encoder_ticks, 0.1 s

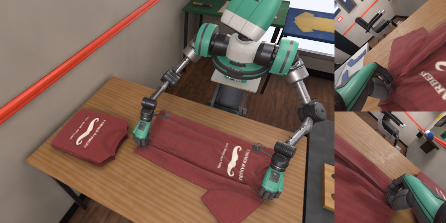R joints 41 30 -14 86 28 -75 10, 631 -303 817, -1 0 -100, 100 0 -1, 0, tips 18 47 121, 23 61 126, 4 58 124, -12 55 122, -28 57 109. L joints 47 43 -33 89 38 -67 26, 626 288 816, 0 0 -100, -100 -1 0, 0, tips 17 -46 121, 20 -62 125, 4 -60 125, -13 -56 122, -28 -57 109. Torso joints 211. Base. Camera 1127 102 1746, -59 -32 -74, -45 89 -3
2511,2385,1890,3026,2369,1199,2167,0,18,47,121,23,61,126,4,58,124,-12,55,122,-28,57,109,2582,2537,1669,3055,2483,1280,2338,0,17,-46,121,20,-62,125,4,-60,125,-13,-56,122,-28,-57,109,211,0,0,2048

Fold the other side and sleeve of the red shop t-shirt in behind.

2515,2391,1893,3042,2375,1173,2170,0,19,69,108,20,41,117,4,50,120,-12,55,122,-28,57,109,2592,2544,1674,3068,2497,1251,2334,0,19,-69,108,20,-41,117,4,-51,121,-13,-56,122,-28,-57,109,211,0,0,2048
